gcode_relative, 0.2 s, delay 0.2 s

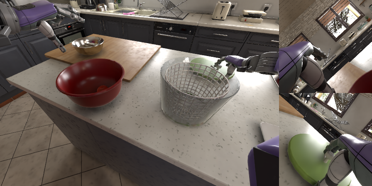R 549 -620 40, 37 -6 -93, 89 -26 37, 82, tips 15 -3 124, 24 92 125, 5 96 125, -10 40 61. L 657 51 266, 47 -47 -75, -37 66 -65, 96, tips 15 12 123, 24 -106 124, 6 -106 126, -10 -40 66. Camera 173 -27 391, 69 -24 -68, -33 -94 0

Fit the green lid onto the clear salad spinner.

T1 G91 G1 X-0.2 Y0.0 Z5.6 A0.0 B0.0 C0.0 S67.5
T1 M100 (ring) 0.0 1.0 -1.4
